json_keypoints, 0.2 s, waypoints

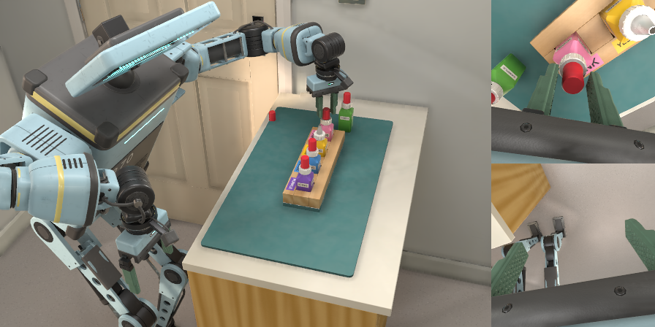R 385 -314 195, 0 0 -100, 0 -100 0, 110. L 480 455 147, -1 0 -100, -69 -73 0, 33. Base. Camera 982 -934 1074, -40 69 -60, 89 45 -6
{"right": {"points": [384.1, -313.8, 315.0, 384.7, -248.9, 194.9, 384.5, -378.9, 195.0]}, "left": {"points": [480.5, 454.7, 266.9, 461.8, 435.6, 147.0, 498.0, 474.0, 146.9]}, "base": [0.0, 0.0, 0.000]}

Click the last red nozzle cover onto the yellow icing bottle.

{"right": {"points": [384.1, -313.8, 314.7, 384.6, -248.8, 194.6, 384.5, -378.8, 194.7]}, "left": {"points": [476.8, 456.5, 288.3, 458.2, 437.4, 168.4, 494.4, 475.7, 168.2]}, "base": [0.1, 0.1, 0.000]}
